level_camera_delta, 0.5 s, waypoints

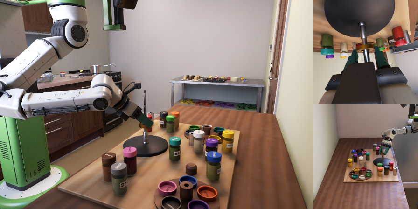R -46 267 796, 63 68 37, -51 0 86, 51. Base. Camera 386, 0 24 97, 100 1 0

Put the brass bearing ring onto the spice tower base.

R499567500500500500490 B500500500
